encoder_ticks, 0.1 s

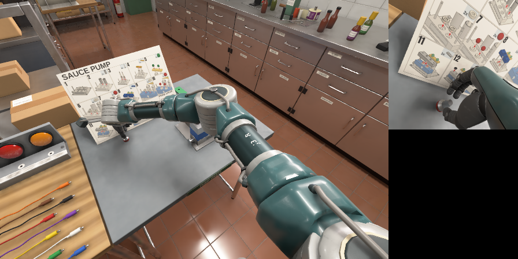R joints 79 10 -99 64 49 -59 73, 686 53 899, -2 3 -100, 100 -5 -2, 24, tips 15 28 124, 24 66 125, 6 67 125, -10 40 66, -21 39 59. Torso joints 751. Base. Head -23 49. Camera 127 -32 1470, 61 -26 -75, -39 -92 0
2943,2163,917,2780,2611,1382,2883,24,15,28,124,24,66,125,6,67,125,-10,40,66,-21,39,59,751,0,0,2048,1787,2602

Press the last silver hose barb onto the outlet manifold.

2933,2159,915,2769,2602,1392,2885,26,15,27,124,24,67,125,6,67,125,-10,40,66,-21,39,60,751,0,0,2048,1786,2601
